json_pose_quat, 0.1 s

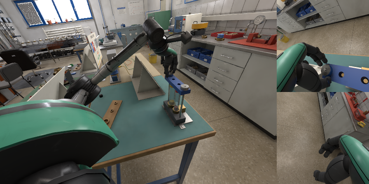R 521 -302 339, -1 0 -100, 87 50 -1, 41, tips 15 19 124, 24 75 125, 6 74 125, -10 40 66, -21 39 59. L 529 336 221, 3 0 -100, -98 -18 -3, 33, tips 14 -23 124, 24 -71 125, 7 -71 125, -10 -40 66, -21 -39 59. Base. Head 49 29. Camera 127 68 448, 49 66 -57, 75 -66 -12
{"right": {"position": [0.521, -0.302, 0.339], "rotation": [0.004, -0.499, -0.866, 0.003], "gripper": 0.041, "thumb": [0.015, 0.019, 0.124], "index": [0.024, 0.075, 0.125], "middle": [0.006, 0.074, 0.125], "ring": [-0.010, 0.040, 0.066], "little": [-0.021, 0.039, 0.059]}, "left": {"position": [0.529, 0.336, 0.221], "rotation": [0.009, -0.767, 0.642, -0.014], "gripper": 0.033, "thumb": [0.014, -0.023, 0.124], "index": [0.024, -0.071, 0.125], "middle": [0.007, -0.071, 0.125], "ring": [-0.010, -0.040, 0.066], "little": [-0.021, -0.039, 0.059]}, "base": [0.000, 0.000, 0.000], "head": [0.856, 0.508]}

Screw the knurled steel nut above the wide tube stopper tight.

{"right": {"index": [0.024, 0.076, 0.126], "ring": [-0.010, 0.040, 0.065], "little": [-0.021, 0.038, 0.059]}, "left": {"position": [0.529, 0.333, 0.221], "rotation": [0.009, -0.771, 0.637, -0.015], "thumb": [0.014, -0.024, 0.124], "index": [0.024, -0.070, 0.125], "ring": [-0.010, -0.040, 0.065]}}
